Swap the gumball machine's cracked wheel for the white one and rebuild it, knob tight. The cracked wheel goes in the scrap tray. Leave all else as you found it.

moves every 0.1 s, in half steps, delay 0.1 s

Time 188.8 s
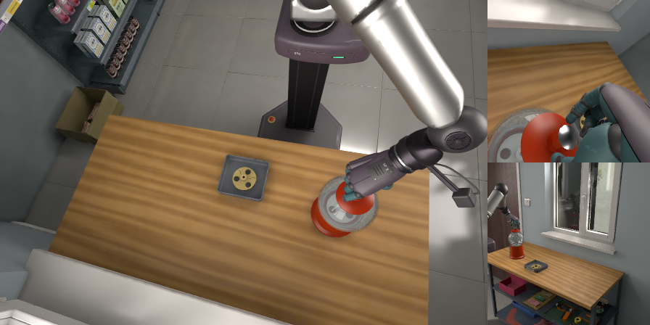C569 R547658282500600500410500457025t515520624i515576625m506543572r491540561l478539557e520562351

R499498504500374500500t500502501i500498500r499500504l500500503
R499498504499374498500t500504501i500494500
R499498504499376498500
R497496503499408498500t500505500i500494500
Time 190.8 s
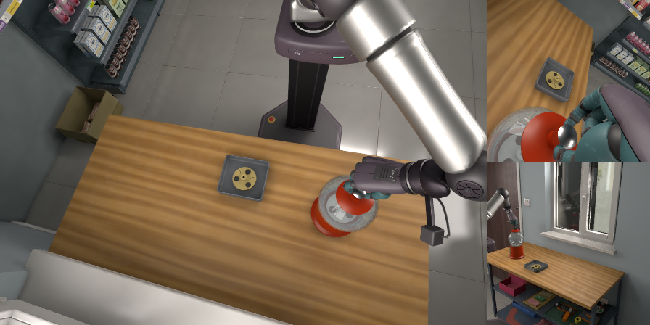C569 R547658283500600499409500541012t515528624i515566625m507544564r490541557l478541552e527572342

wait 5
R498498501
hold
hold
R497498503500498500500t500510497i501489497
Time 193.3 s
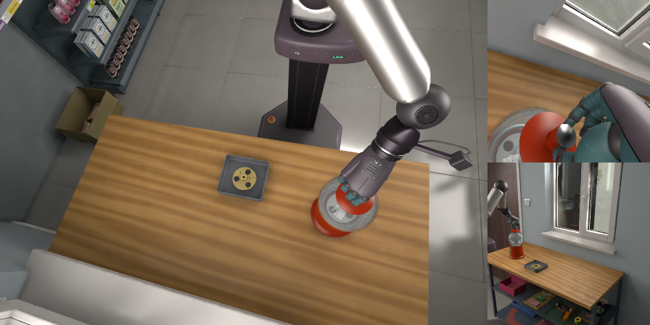C569 R546657283500600500430500429013t514526624i516566625m506543572r490540564l479539557e512556360

R500498502500610500500t503516496i501487497m500500497r500500497l501501498
R500498502500610500500m500500497r500500497l500500498
R498498501500610500500i501486496m500500497r500500497l500500498
R497498503500612500500m500500497r500500497l500500498
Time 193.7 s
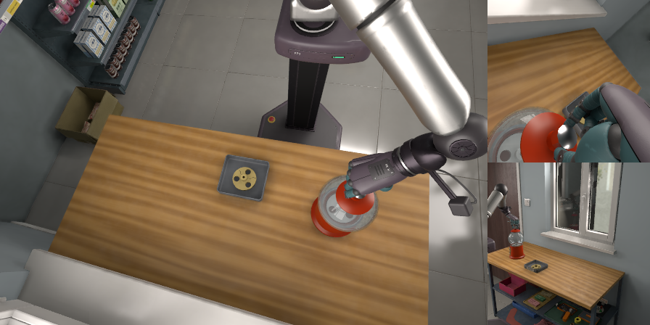C569 R547657283500600499401500489013t513527624i515566625m506544568r491540560l479540554e522563350

R497498503500606500500
R498498501502572500500t504516496m500500497r499501498l500501498
R498498501502534500500
R497498503
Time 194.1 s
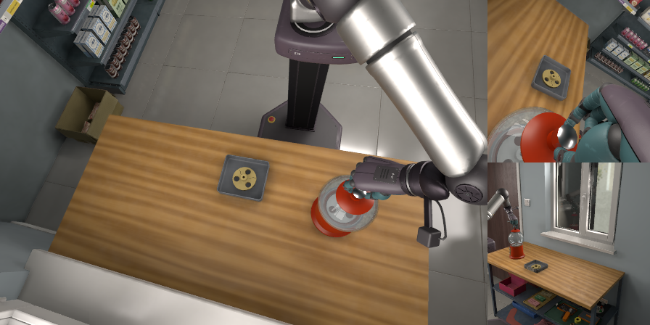C569 R547657283500600500410500543013t514527624i515566625m506544564r490540557l479540552e527573342

Rm500501499r500501499l500501499
Rt504511498i501491498
Rt503506499i501495499
R498498501500498500500t501502500i500498500
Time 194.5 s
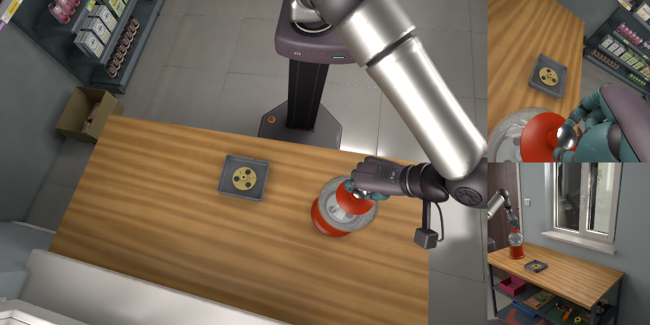C569 R547657283500600500411500545014t514527624i515566625m506544563r490541556l478542551e527573341

R498498501500488500500t500499500i500501500m500499501r500499501l500499501
R498498501498450500500t500498500i500503500
R497500503498410500500t500496500i500504500
R499498504500384500500t500494500i500506500m500500505r500500503l501499503
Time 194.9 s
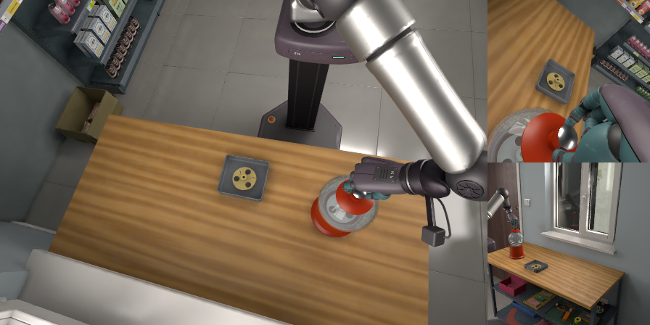C569 R547658282500600500404500528017t514524624i515569625m506544564r490540557l478541552e527572342

R499498504500376500500m500500506r500499504
R499496504500374500500t501498500m500500506r500500506
R499498504500372500500m500500505r500500505l500500502
R499498504498372500500m500500504
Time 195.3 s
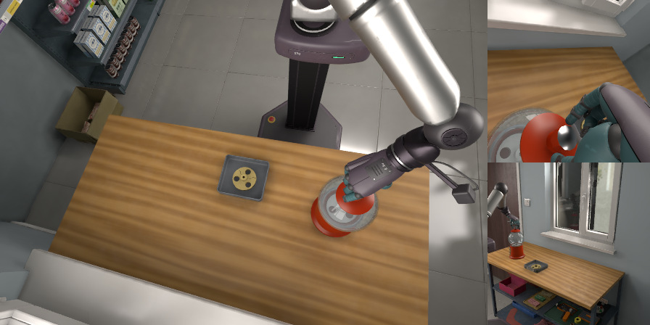C569 R546658283500600500412500452024t514519624i515574625m506543570r490540563l479540555e519561353

R499498504498374500500r500500502l500500502
R499498504498376500500m500500502
R499498504498382500500t500505500i500495500r500500501l501499503e411502544
R500496502498418500500i500493500
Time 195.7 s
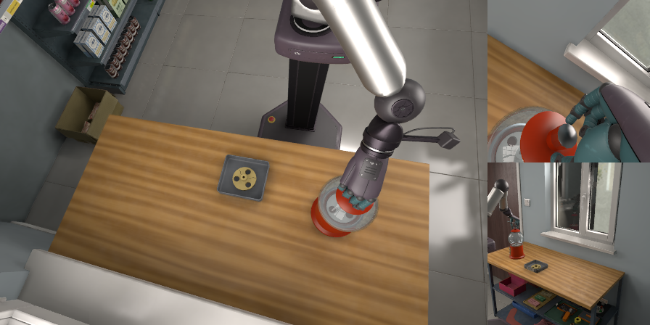C569 R547658283499600500474500403024t515520624i515574625m506543574r490540565l478540557e507555365

Rt501512498i502488498m500500498r500501499l500500501
Rt500504500i500494500m500501500r500501500l500500501
R500498502500500498500t500503500i500501500
R500498502t501507498i501492498m499500500l501500500
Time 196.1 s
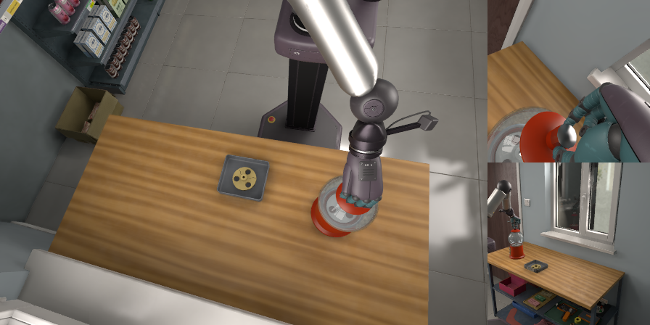C569 R547657283499600500500500400014t515527624i515567626m506544573r490541565l479539559e498556368

Rt502519494i503479493m500500497r500500497l500500498
Rt503529488i505469487l501500497
Rt503528489m500500497r500500497
Rt503530488i505470487m500500497r500500497l501500497
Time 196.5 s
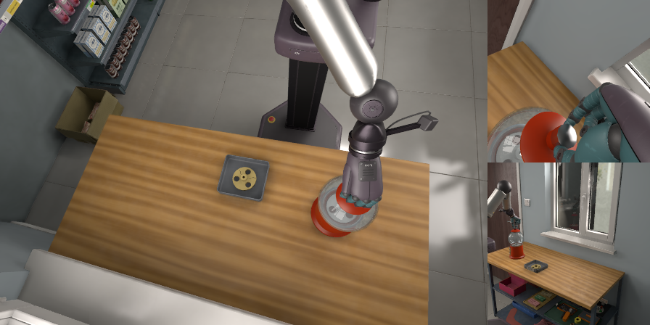C569 R547658283500600500500500400011t515529624i515565625m506544571r490541563l479539557e498556368

R500498502500502500500m500500497
R500498502500522500500t504529488m500500497r500500497l500500498
R500498502500544500500m500500497r500500497l500500498
R500498502500560500500
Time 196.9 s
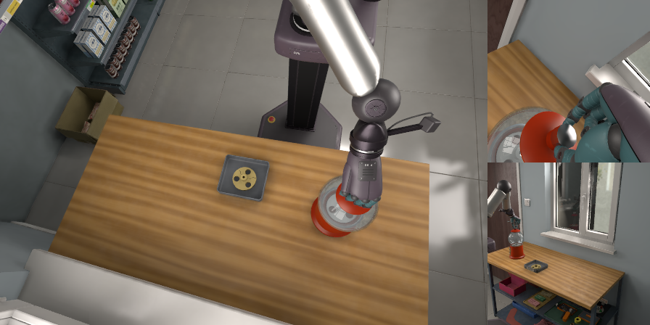C569 R546658283500600500492500400010t514529624i517565625m506544567r491540560l479539554e499556368

R500498502500566500500m500500497r499501498l500501498
R500498502500568500500
R500498502500568500500
R500498502500568500500t506529488m500501499r500501498l500501499
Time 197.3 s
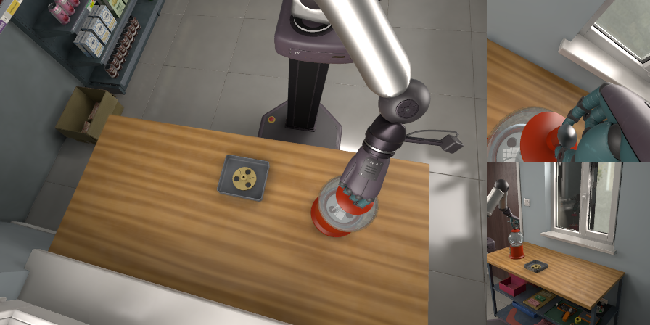C569 R547657283500600500453500412010t513529624i517565625m506544564r490541558l479540552e507555364

R500498502500566500500
R500498502500546500500t507530488m500501499r500501499l500501499
R497498503500524500500
R497498503
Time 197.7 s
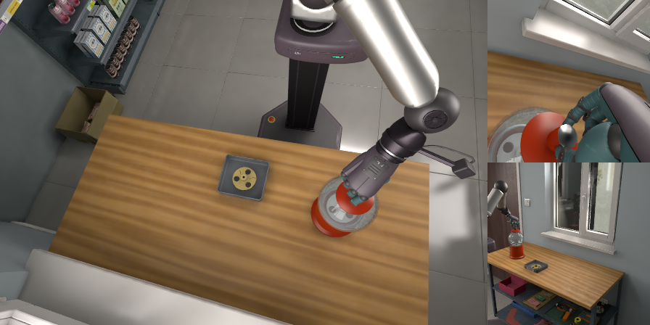C569 R547658283501600500426500433011t512529624i517565625m506545563r490542556l478541551e514557358

Rt509530488i503471488r500501500
hold
R500498502500502500500
R500498502500522500500
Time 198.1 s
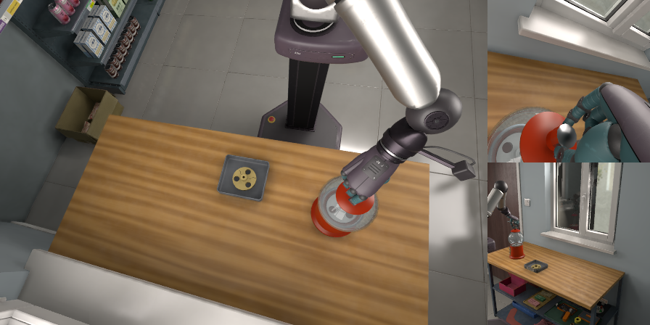C569 R547658283500600500425500434011t514529624i517565625m506545563r490543556l478541551e514557358

R500498502500544502500
R500498502500560502500
R500498502500566500500
R498498501500568500500
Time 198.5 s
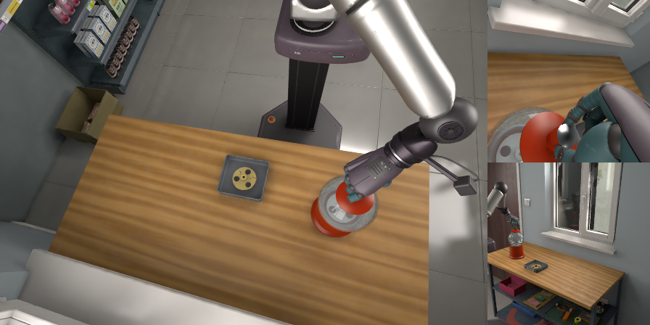C569 R547657283500600500410500457011t514529624i517565625m506545563r490543556l478541551e518560354

R498498501500570500500
R498498501500570500500t510530488
R498498501500566500500
R497498503500546500500t513530488
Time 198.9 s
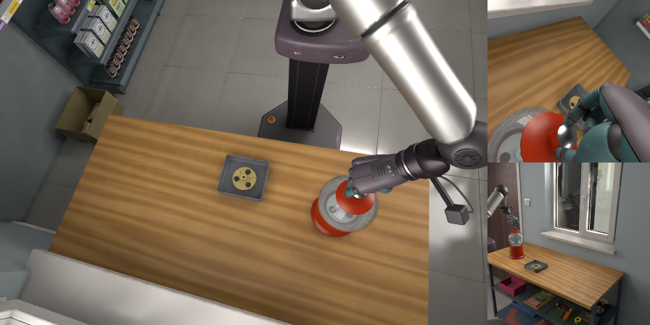C569 R547658283500600499400500498011t512529623i518565625m506545563r490543556l478541551e523565348

R497498503500524500500
hold
hold
R497498503500504500500t515531487
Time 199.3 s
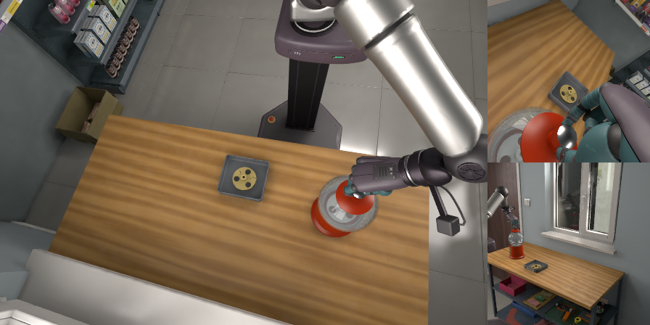C569 R547658283500600499401500513011t511529623i518565625m506545563r490543556l478541551e525568345

R497498503500514498500
R497498503500526498500
R498498501502524499500
Rt516531487
